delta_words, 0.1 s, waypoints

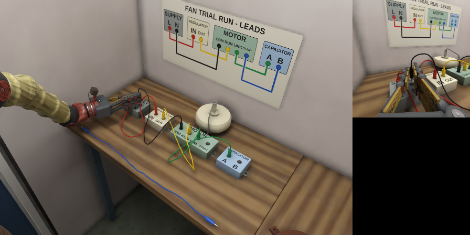R -161 685 910, 86 4 50, 50 -3 -86, 10. Base. Camera 1597, 1 66 75, 100 -1 0

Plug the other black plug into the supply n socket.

R down 6 tipaway 0 close 10 B500500500
